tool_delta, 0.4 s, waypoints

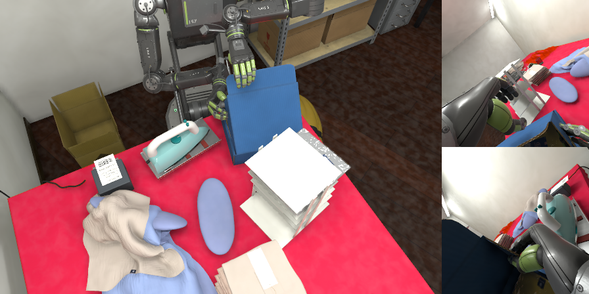R 6 1146 823, 56 -3 -83, -83 -2 -56, 0, tips 15 38 124, 21 51 126, 4 52 125, -12 52 121, -27 49 110. L 47 988 845, 10 88 -47, -18 48 86, 49, tips 15 -15 124, 21 -79 125, 5 -79 125, -12 -79 121, -28 -81 109. Base. Camera 1309, -1 86 51, 100 1 0

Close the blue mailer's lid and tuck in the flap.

R498498501503499501500t503532485i498476488m501485491r501497499l500500500 L498545511498500500501t500500500i500499500m500500500r500500500l500500500 B500500500
